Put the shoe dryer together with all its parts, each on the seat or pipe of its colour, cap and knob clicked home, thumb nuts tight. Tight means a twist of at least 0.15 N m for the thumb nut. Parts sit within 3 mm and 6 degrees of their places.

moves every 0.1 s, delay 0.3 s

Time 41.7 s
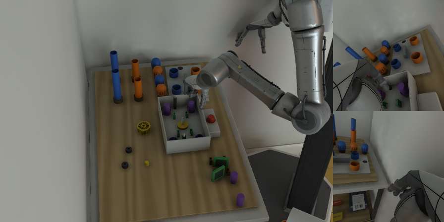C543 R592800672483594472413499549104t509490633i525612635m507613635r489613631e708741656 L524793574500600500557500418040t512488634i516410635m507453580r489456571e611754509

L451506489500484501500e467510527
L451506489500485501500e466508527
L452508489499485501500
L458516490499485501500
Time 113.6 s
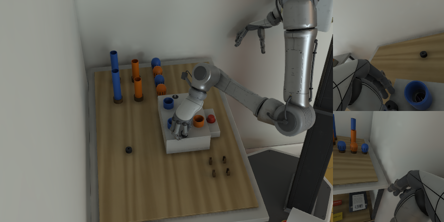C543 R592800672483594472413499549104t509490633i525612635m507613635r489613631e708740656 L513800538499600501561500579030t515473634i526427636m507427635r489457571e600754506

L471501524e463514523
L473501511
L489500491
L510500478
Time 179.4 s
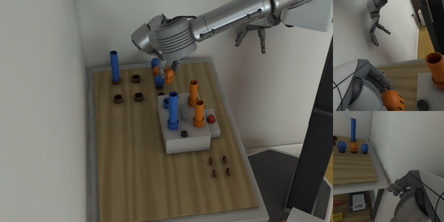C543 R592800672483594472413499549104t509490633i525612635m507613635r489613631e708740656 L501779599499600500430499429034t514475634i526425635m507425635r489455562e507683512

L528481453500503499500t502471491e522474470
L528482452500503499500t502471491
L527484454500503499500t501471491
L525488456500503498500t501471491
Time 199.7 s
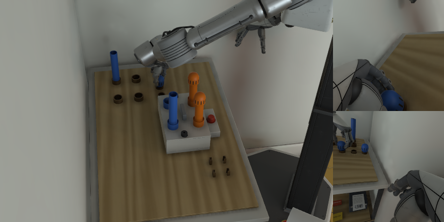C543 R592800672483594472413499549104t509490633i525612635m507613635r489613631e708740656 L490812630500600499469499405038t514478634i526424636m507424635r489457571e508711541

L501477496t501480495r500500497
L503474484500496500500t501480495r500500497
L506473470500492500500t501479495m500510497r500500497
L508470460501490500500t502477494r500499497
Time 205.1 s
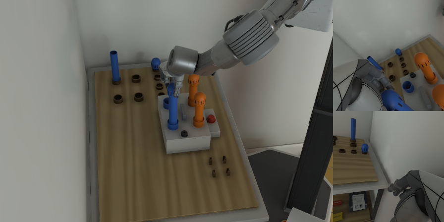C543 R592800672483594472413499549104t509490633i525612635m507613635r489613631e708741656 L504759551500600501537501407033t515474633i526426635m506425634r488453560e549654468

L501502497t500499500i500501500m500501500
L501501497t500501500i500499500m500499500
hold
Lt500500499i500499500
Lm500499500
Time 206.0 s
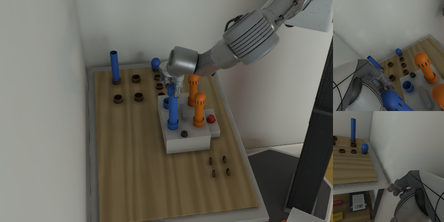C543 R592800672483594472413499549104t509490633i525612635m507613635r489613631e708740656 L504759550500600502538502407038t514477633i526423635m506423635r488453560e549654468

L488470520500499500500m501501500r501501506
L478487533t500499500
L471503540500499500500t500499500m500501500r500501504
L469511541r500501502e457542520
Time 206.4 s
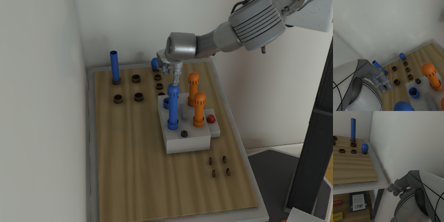C543 R592800672483594472413499549104t509490633i525612635m507613635r489613631e708740656 L502745553500600502538502408054t513484634i525415635m507414635r489455566e552644469

L471514540e458541525
L472515540500499501500e460541527
L473517540e462539532
L473518540500499501500
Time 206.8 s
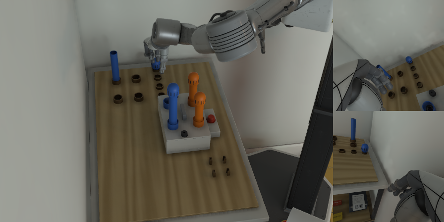C543 R591800672483594472413499549104t509490633i525612635m507613635r489613631e708741656 L490746570500600501539501408052t513483634i525415635m507415635r489456571e539656474

L472519540500498501500
L472519539
L471519539
L472519539500499501500
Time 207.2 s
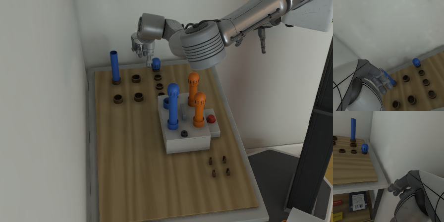C543 R592800672483594472413499549104t509490633i525612635m507613635r489613631e708740656 L478753589501600501540500408051t513483634i525415635m507415635r489457571e523671486

L472518540
L472518539500499501500
L472518539500498501500e481518552
L472518539
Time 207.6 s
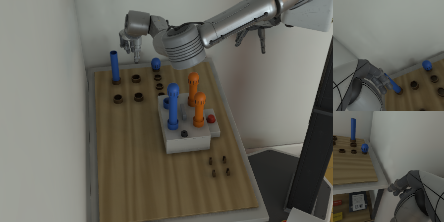C543 R592800672483594472413499549104t509490633i525612635m507613635r489613631e708740656 L465761607501600500541500409051t513483634i525415635m507416635r489457571e512684503

L472518538
L474518537
L477516532500499502500
L481513525500498502500
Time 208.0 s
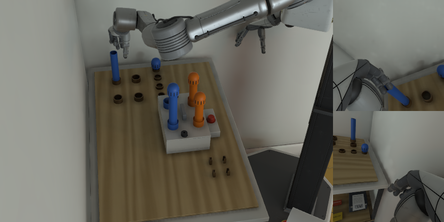C543 R592800672483594472413499549104t509490633i525612635m507613635r489613631e708740656 L453769625502600500543499410051t513483634i525415635m507416635r489457571e504691524

L487508516
L495504505
hold
hold
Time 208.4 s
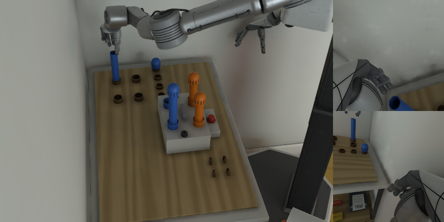C543 R592800673483594472413499549104t509490633i525612635m507613635r489613631e708740656 L443775638501600500544499410051t513483634i525415635m507416635r489457571e501695544

L501500498
L500505498t501496500i500504500m500504500
L500513498t501495500i500505500m500505500
L501517498t501495500i500505500m500505500
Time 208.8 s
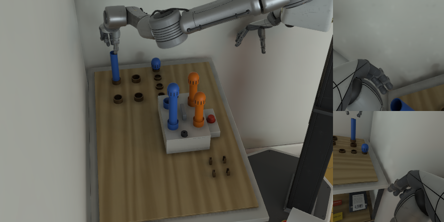C543 R592800672483594472413499549104t509490633i525612635m507613635r489613631e708740656 L442775639500600500544500410051t513483634i525415635m507416635r489457571e501696547

L501516498t501496500i500505500m500505500
L500512498t501496500i500505500m500505500
L501509499t501496500i500505500m500505500
L502505498t501496500i500505500m500505500
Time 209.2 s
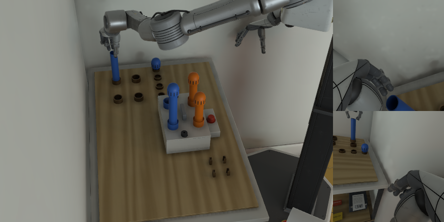C543 R592800672483594472413499549104t509490633i525612635m507613635r489613631e708740656 L442781639500600500544500410041t514478634i525420635m507421635r489457571e502699548

L502502498t501496500i500505500m500505500
Lt501496500i500505500m500505500
Lt501496500i500505500m500505500
Lt500501500i500503500m500505500
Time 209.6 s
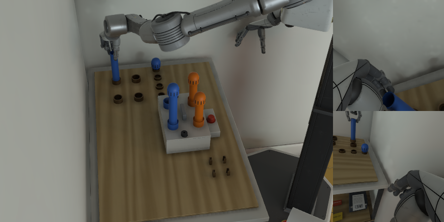C543 R592800672483594472413499549104t509490633i525612635m507613635r489613631e708740656 L442785639500600500544500410030t515474634i525427636m507427635r489457571e503702550

Lt501493499i500504499m500503499
Lt502478494i499509497m500508496r500500497
Lt504465487i498514495m499513493
L501496498t504465486i497516494m499515493r500500497
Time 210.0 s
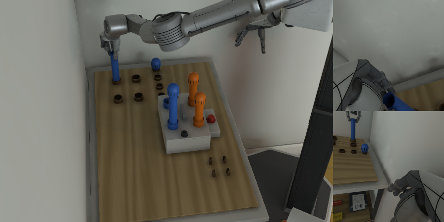C543 R592800672483594472413499549104t509490633i525612635m507613635r489613631e708740656 L442785639500600500544500410026t515473635i526431636m507432636r489457571e503702550

L501491498t504465486i497519493m499517492r500500497
L502484498t504467487r500500497e495490503
L502479499t503467487r500500497
L508477492500501500500t503466486m500516493r500499497
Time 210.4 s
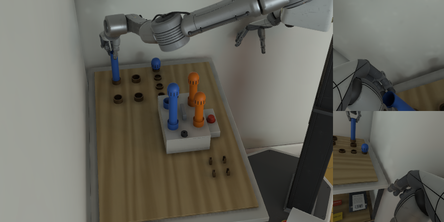C543 R592800672483594472413499549104t509490633i525612635m507613635r489613631e708740656 L442784639500600500544500410021t515469634i526430636m506432635r489457568e503701550

L520481479500503500500t504466486r500499497
L530484468500505500500t503466486m499516493r500499497
L535484462500506499500t503466486
L538483461500507499500t503466486r500499498
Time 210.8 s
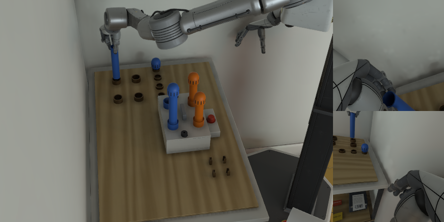C543 R592800673483594472413499549104t509490633i525612635m507613635r489613631e708740656 L444775637499600500543500410021t515469634i527431635m507432635r489456564e501696545

L539483461500507499500t503467487e509481457
L539483460500507499500t503467487i496520493r499498499e511479459
L538483460500507499500t503466486e513479461
L538484460500507498500t503466486e515478463
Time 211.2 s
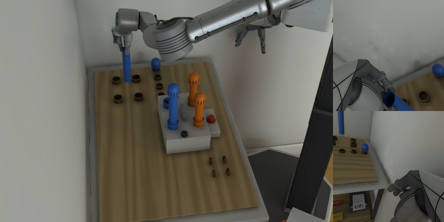C543 R592800672483594472413499549104t509490633i525612635m507613635r489613631e708740656 L459768622499600500535500406021t515469634i527431635m506433635r489455561e504691524

L538484460500506498500t503466486e516476466
L538483460500506499500t503466487
L539485460500507499500t503466487
L538486461500507499500t503466486
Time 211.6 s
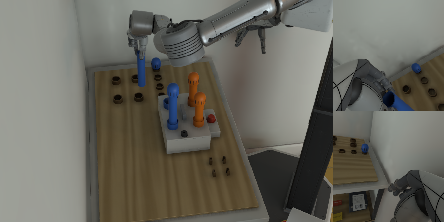C543 R592800672483594472413499549104t509490633i525612635m507613635r489613631e708740656 L475761605499600500526500403021t515469634i526430636m506433635r488453560e511682504

L537489461500506498500t503466486
L532495466500506498500t503466486
L525503474500505499500t503466486
L516506483t503466486
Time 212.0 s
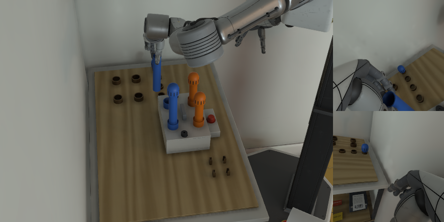C543 R592800672483594472413499549104t509490633i525612635m507613635r489613631e708740656 L491754588499600500516501401021t515469634i526431636m506433635r488453560e522671488

L507504492500501499500t503466486
L502502497t503466486
Lt503466486
Lt503466486
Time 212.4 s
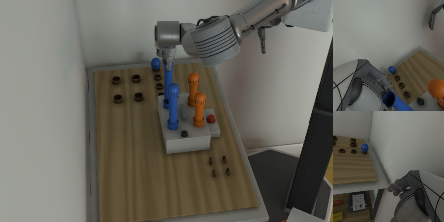C543 R592800672483594472413499549104t509490633i525612635m507613635r489613631e708740656 L500754579500600500511500401021t515469634i526430636m506433635r488453560e530664480

L500503499t503466486
L499509499500500499500t503466486
L498512499t503466486
L499510499501500499500t502466486m500515493
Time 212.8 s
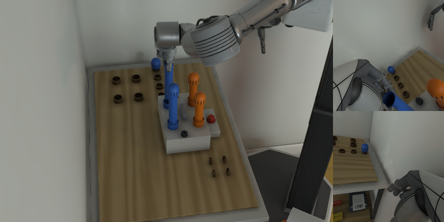C543 R592800672483594472413499549104t509490633i525612635m507613635r489613631e708740656 L500755579500600500511500401021t515469634i526430636m506433635r488453560e530664480

L500507499t502466486
L501506498t502466486
L501508498t502466486
L501510499t502466486
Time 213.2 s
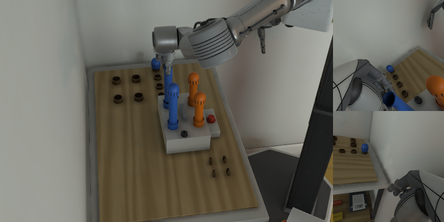C543 R592800672483594472413499549104t509490633i525612635m507613635r489613631e708740656 L499759579502600501511501401021t515469634i526431636m506433635r488453560e528666481

L501512498t502466486
L501515497t502467487
L501516497t502467487
L501516498t502467487
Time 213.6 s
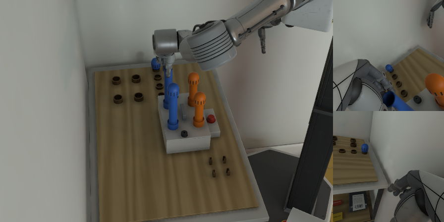C543 R592800672483594472413499549104t509490633i525612635m507613635r489613631e708740656 L499762580501600501511501401021t515469634i526431635m506433635r488453560e528669482

L501516498t502467487
L501515497t502467487
L501510497t502467487
L501504497t504466486i497519493m499516493
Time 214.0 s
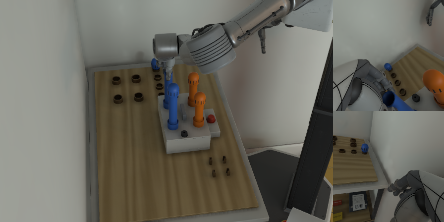C543 R592800672483594472413499549104t509490633i525612635m507613635r489613631e708740656 L499766580501600501511501401021t515469634i526431635m506433635r488453560e527672482

L501502497t504466486
Lt504466487m500516493
Lt504466486
Lt504466486
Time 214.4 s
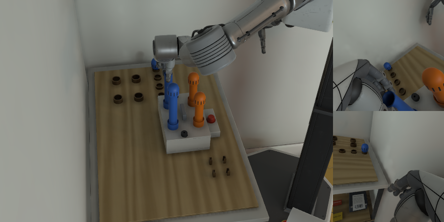C543 R592800672483594472413499549104t509490633i525612635m507613635r489613631e708740656 L499767580501600501511501401021t515469634i526431635m506433635r488453560e527673482

Lt504466487
L502502498t502482495i498510497m500508497
L502501498t500499500i499500500m500501500
L501500498t500501500i500499500m499500500
Lm500499500
Li500499500
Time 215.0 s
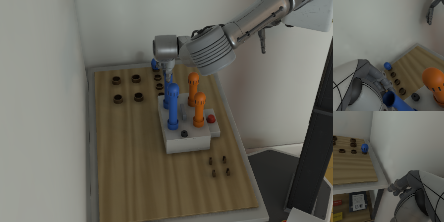C543 R592800672483594472413499549104t509490633i525612635m507613635r489613631e708740656 L499767579501600501511501401022t515469634i527430636m507432635r488453560e528673482

L501501498t500500499m500499500
L501493498t499504499i500495499m500495499
L501479498t499508499i499491499m500490499r500502505
L499472507t498510501i499490500m501487500r500501505
L498475523t498510501i499490501m501488501r500501506e484496515
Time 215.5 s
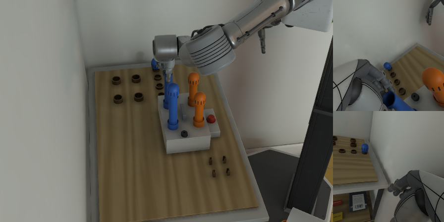C543 R592800672483594472413499549104t509490633i525612635m507613635r489613631e708740656 L499767579502600501511501401026t515471634i527428636m506430635r488453560e528672482

L495488536t498509500i500491500m500490500r501501506
L493505544t499506500m500494500
L492518547500500501500i500497500r500501504
L492523547t500501500r500501502
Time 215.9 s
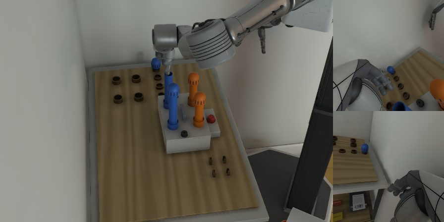C543 R592800672483594472413499549104t509490633i525612635m507613635r489613631e708740656 L498756586501600501511501401051t513483634i526416636m507416635r489455566e523669486

L493525546
L494526546
L494527545
L494527545
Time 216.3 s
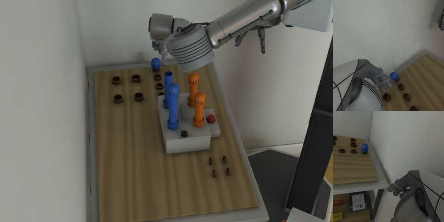C543 R592800672483594472413499549104t509490633i525612635m507613635r489613631e708740656 L495762604502600500511500401060t512487634i526411636m507411635r489456571e515681497

L493527545
L493527546
L493527545
L493528545500500502500
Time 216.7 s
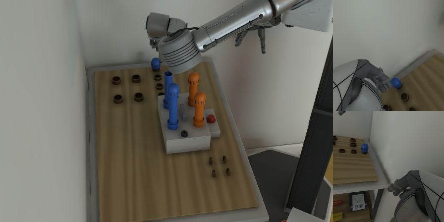C543 R592800672483594472413499549104t509490633i525612635m507613635r489613631e708740656 L492774624502600500511500401059t512487634i526411636m507411635r489457571e509696516

L494529543
L495529540e503517553
L495527533
L496525523
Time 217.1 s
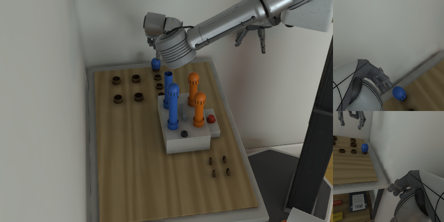C543 R592800672483594472413499549104t509490633i525612635m507613635r489613631e708740656 L488786645501600500510500401059t512487634i526411636m507411635r489457571e507707537

L498519512
L500509503
hold
hold
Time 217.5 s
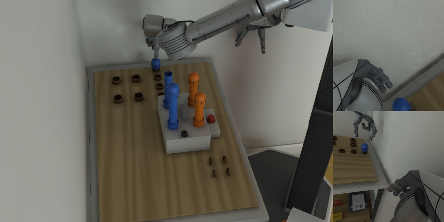C543 R592800673483594472413499549104t509490633i525612635m507613635r489613631e708740656 L486797660501600500510500401059t512487634i526411636m507411635r489457571e508713555

hold
hold
hold
L500499498
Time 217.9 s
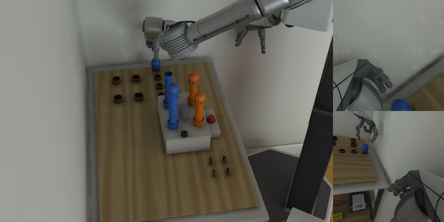C543 R592800672483594472413499549104t509490633i525612635m507613635r489613631e708740656 L486800661500600500511500401059t512487634i526411636m507411635r489457571e509715557

hold
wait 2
L501511499t501496500i500503500m500503500
L501522499t501495500i500505500m500505500
L501524499t501495500i500505500m500505500
